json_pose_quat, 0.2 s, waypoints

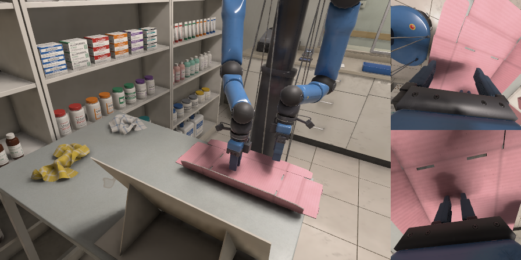R 479 24 844, 0 -1 -100, -100 0 0, 25. L 381 152 894, 19 2 -98, 97 17 19, 91. Base. Camera 1242 257 1439, -76 -41 -50, -50 87 4
{"right": {"position": [0.479, 0.024, 0.844], "rotation": [0.003, 0.707, -0.708, 0.000], "gripper": 0.025}, "left": {"position": [0.381, 0.152, 0.894], "rotation": [0.065, 0.642, 0.761, 0.068], "gripper": 0.091}, "base": [0.000, 0.000, 0.000]}

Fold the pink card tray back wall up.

{"right": {"position": [0.480, 0.024, 0.837], "rotation": [0.002, 0.707, -0.708, 0.000]}, "left": {"position": [0.371, 0.156, 0.891], "rotation": [0.081, 0.686, 0.718, 0.082], "gripper": 0.094}}
